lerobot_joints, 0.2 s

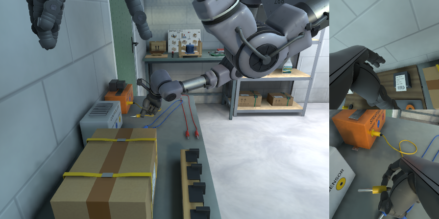R joints -10 16 93 -15 -74 136, 392 -464 48, 53 4 -85, -41 -86 -30, 2, tips 13 33 108, 22 56 109, 5 46 62, -12 43 55, -28 41 50. L joints 51 -20 97 -21 -110 -3, 603 156 474, 0 0 -100, -100 0 0, 96, tips 15 12 123, 26 -105 124, 5 -106 125, -16 -106 122, -40 -102 103. Torso joints 583. Base. Camera 640 465 498, -34 -85 -40, -93 38 -2
{"right_j1.pos": -9.8, "right_j2.pos": 15.7, "right_j3.pos": 92.6, "right_j4.pos": -15.0, "right_j5.pos": -74.1, "right_j6.pos": 135.5, "right_grip.pos": 3, "right_thumb_x.pos": 13.4, "right_thumb_y.pos": 33.4, "right_thumb_z.pos": 108.4, "right_index_x.pos": 21.7, "right_index_y.pos": 56.0, "right_index_z.pos": 109.1, "right_middle_x.pos": 5.0, "right_middle_y.pos": 45.7, "right_middle_z.pos": 62.0, "right_ring_x.pos": -11.8, "right_ring_y.pos": 43.2, "right_ring_z.pos": 55.4, "right_little_x.pos": -27.9, "right_little_y.pos": 40.8, "right_little_z.pos": 50.4, "left_j1.pos": 50.9, "left_j2.pos": -19.9, "left_j3.pos": 96.9, "left_j4.pos": -20.7, "left_j5.pos": -110.4, "left_j6.pos": -2.5, "left_grip.pos": 100, "left_thumb_x.pos": 15.0, "left_thumb_y.pos": 12.0, "left_thumb_z.pos": 123.1, "left_index_x.pos": 25.9, "left_index_y.pos": -105.4, "left_index_z.pos": 124.4, "left_middle_x.pos": 5.0, "left_middle_y.pos": -106.2, "left_middle_z.pos": 125.3, "left_ring_x.pos": -16.1, "left_ring_y.pos": -106.4, "left_ring_z.pos": 121.7, "left_little_x.pos": -39.7, "left_little_y.pos": -102.0, "left_little_z.pos": 103.2, "t1.pos": 583.0, "forward.pos": 0.0, "left.pos": 0.0, "turn_left.pos": 0.0}

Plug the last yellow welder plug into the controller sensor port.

{"right_j1.pos": -5.0, "right_j2.pos": 12.9, "right_j3.pos": 88.8, "right_j4.pos": -17.3, "right_j5.pos": -79.9, "right_j6.pos": 141.2, "right_grip.pos": 0, "right_thumb_x.pos": 16.2, "right_thumb_y.pos": 42.5, "right_thumb_z.pos": 104.3, "right_index_x.pos": 20.7, "right_index_y.pos": 47.4, "right_index_z.pos": 104.2, "right_middle_x.pos": 5.0, "right_middle_y.pos": 45.7, "right_middle_z.pos": 62.0, "right_ring_x.pos": -11.6, "right_ring_y.pos": 42.5, "right_ring_z.pos": 55.7, "right_little_x.pos": -27.6, "right_little_y.pos": 40.5, "right_little_z.pos": 50.3, "left_j1.pos": 50.9, "left_j2.pos": -19.9, "left_j3.pos": 96.9, "left_j4.pos": -20.6, "left_j5.pos": -110.4, "left_j6.pos": -2.5, "left_grip.pos": 100, "left_thumb_x.pos": 15.0, "left_thumb_y.pos": 11.9, "left_thumb_z.pos": 123.1, "left_index_x.pos": 25.9, "left_index_y.pos": -105.4, "left_index_z.pos": 124.4, "left_middle_x.pos": 5.0, "left_middle_y.pos": -106.2, "left_middle_z.pos": 125.3, "left_ring_x.pos": -16.1, "left_ring_y.pos": -106.4, "left_ring_z.pos": 121.7, "left_little_x.pos": -39.7, "left_little_y.pos": -102.0, "left_little_z.pos": 103.2, "t1.pos": 583.0, "forward.pos": 0.1, "left.pos": 0.0, "turn_left.pos": 0.0}
